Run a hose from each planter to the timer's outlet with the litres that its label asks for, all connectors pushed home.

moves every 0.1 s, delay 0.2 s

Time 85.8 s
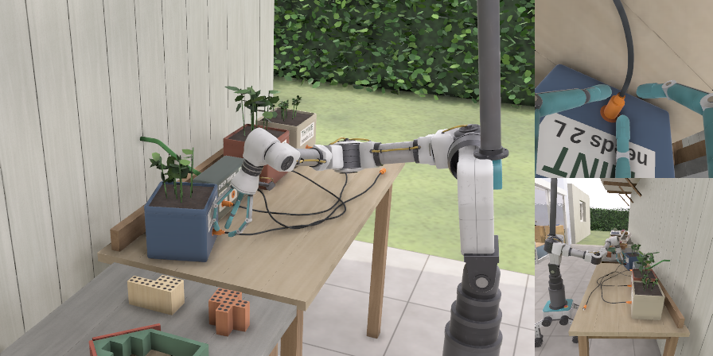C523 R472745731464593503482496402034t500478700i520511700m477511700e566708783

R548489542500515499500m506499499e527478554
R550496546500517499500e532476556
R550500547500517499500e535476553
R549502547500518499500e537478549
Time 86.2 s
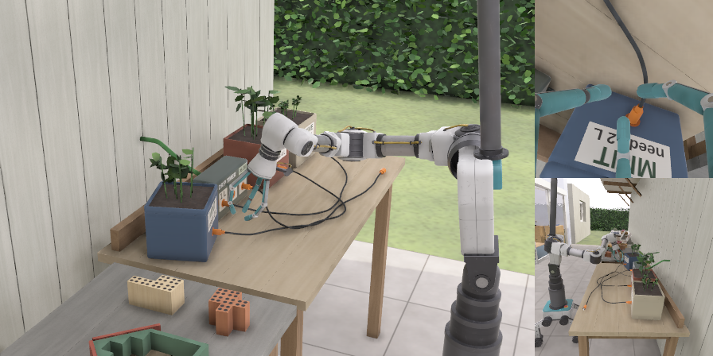C523 R486737741463593507470496405033t500478700i520511700m479512700e572702797

R549501547500518499500e538484544
R549502547500518499500e541482542
R548502547500518499500e543486539
R548501547500518499500
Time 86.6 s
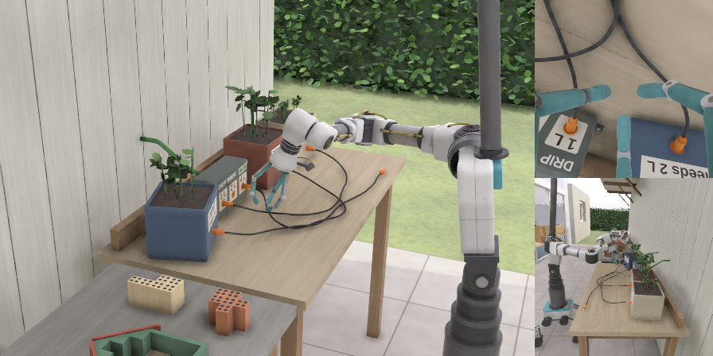C523 R502737758466593515451495413032t500478700i520511700m480511699e584695815

R549501547500518499500
R548501547500518499500
R548501547500517499500
R548501547500517499500
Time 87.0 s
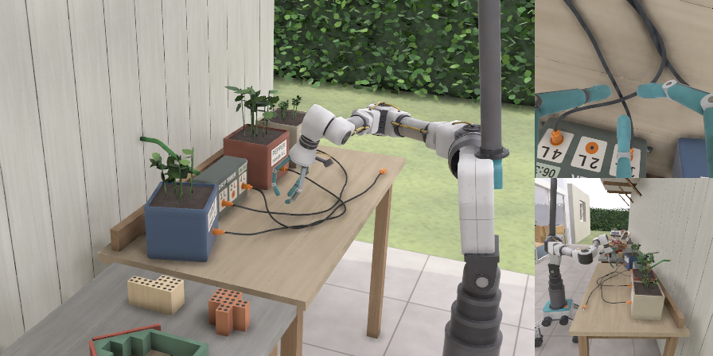C523 R518738775470593521434495425032t500478700i520511700m480511699e598692827

R548501547501518499500
R548501547501518500500e555496522
R548501547501518500500e558494520
R548501548500518500500
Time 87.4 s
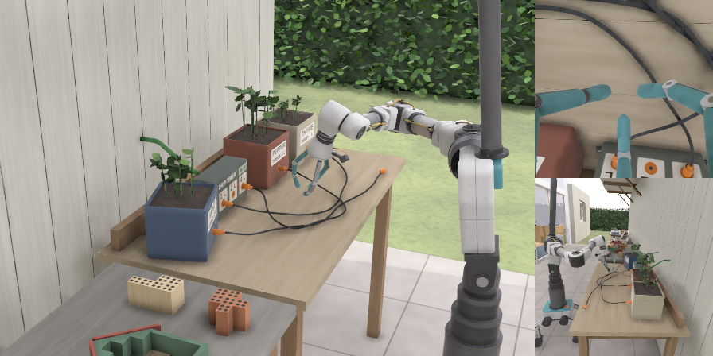C523 R535739792475593526420495440032t500478700i520511700m480511699e615692836

R548500548500518499500
R547501548500518499500
R547501547501518499500
R547501547501518500500
